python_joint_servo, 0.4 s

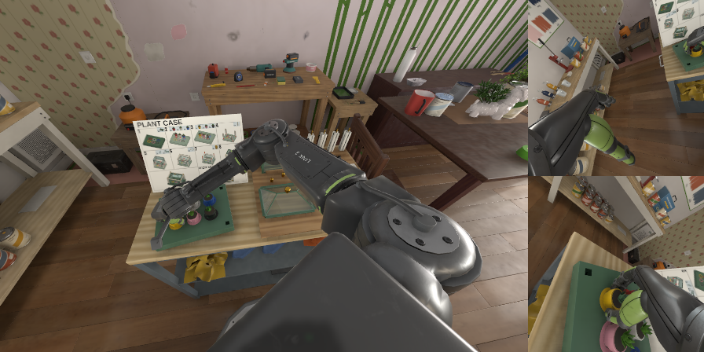R joints 81 17 -110 91 38 -52 59, 521 9 51, 13 -17 -98, 80 61 1, 34, tips 14 22 124, 24 71 125, 7 72 125, -11 43 56, -22 42 51. L joints 69 124 -49 132 105 -63 15, 279 426 344, 0 0 -100, -100 0 0, 96, tips 15 12 123, 21 -106 124, 4 -106 125, -13 -107 122, -28 -104 102. Torso joints 458. Base. Head -39 48. Camera 83 -47 626, 53 -42 -74, -63 -78 0
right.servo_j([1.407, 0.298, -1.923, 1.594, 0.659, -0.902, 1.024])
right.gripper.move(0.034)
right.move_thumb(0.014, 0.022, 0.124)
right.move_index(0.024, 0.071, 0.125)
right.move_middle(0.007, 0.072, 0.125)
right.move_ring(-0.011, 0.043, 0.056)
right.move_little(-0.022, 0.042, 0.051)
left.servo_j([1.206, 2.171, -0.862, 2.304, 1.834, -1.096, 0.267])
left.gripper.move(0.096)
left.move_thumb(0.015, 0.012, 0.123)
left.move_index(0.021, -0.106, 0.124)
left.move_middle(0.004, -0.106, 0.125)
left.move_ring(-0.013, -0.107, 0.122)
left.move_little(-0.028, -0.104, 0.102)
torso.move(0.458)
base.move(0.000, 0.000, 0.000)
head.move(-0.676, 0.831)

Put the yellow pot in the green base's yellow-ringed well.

right.servo_j([1.407, 0.297, -1.924, 1.592, 0.661, -0.902, 1.022])
right.gripper.move(0.046)
right.move_thumb(0.014, 0.015, 0.124)
right.move_index(0.024, 0.079, 0.125)
right.move_middle(0.007, 0.079, 0.125)
right.move_ring(-0.011, 0.042, 0.058)
right.move_little(-0.022, 0.041, 0.053)
